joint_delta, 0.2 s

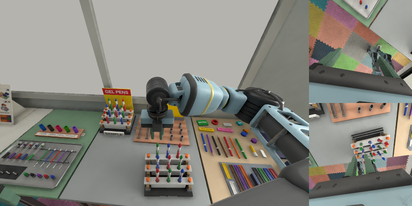R joints 95 33 -79 111 -94 99 -86, 413 -118 260, 2 -1 -100, -28 -96 0, 22. L joints 108 83 -98 128 -91 88 -135, 326 382 237, 1 1 -100, 0 -100 -1, 110. Torso joints 501. Base. Head -16 36. Camera 118 -24 648, 78 -22 -59, -27 -96 0

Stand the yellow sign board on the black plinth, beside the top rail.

R500497499495499500498500 L499499499496500499497500 B511501535 E500500
